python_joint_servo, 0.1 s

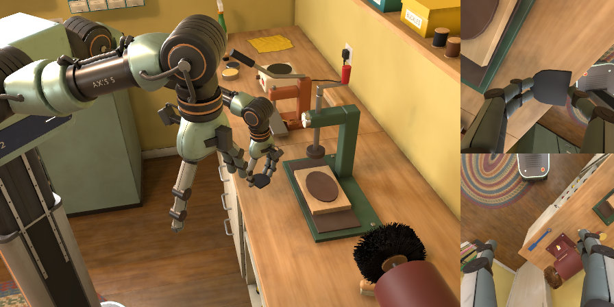R joints 106 -23 3 7 -108 -66, 638 20 514, -2 0 -100, 1 100 0, 126, tips 0 -75 146, 12 74 147, -12 74 147. L joints -8 54 90 50 -80 78, 398 545 83, 3 7 -100, -22 -97 -7, 54, tips 0 57 145, 12 -13 147, -12 -13 147. Torso joints 905. Camera 980 -349 957, -50 63 -59, 81 59 -6
right.servo_j([1.851, -0.399, 0.046, 0.120, -1.880, -1.143])
right.gripper.move(0.126)
right.move_thumb(0.000, -0.075, 0.146)
right.move_index(0.012, 0.074, 0.147)
right.move_middle(-0.012, 0.074, 0.147)
left.servo_j([-0.143, 0.942, 1.569, 0.869, -1.391, 1.362])
left.gripper.move(0.054)
left.move_thumb(0.000, 0.057, 0.145)
left.move_index(0.012, -0.013, 0.147)
left.move_middle(-0.012, -0.013, 0.147)
torso.move(0.905)

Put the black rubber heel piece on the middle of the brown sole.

right.servo_j([1.848, -0.399, 0.051, 0.119, -1.883, -1.143])
left.servo_j([-0.081, 0.887, 1.542, 0.809, -1.419, 1.182])
left.gripper.move(0.039)
left.move_thumb(0.000, 0.049, 0.146)
left.move_index(0.012, -0.006, 0.144)
left.move_middle(-0.012, -0.007, 0.145)
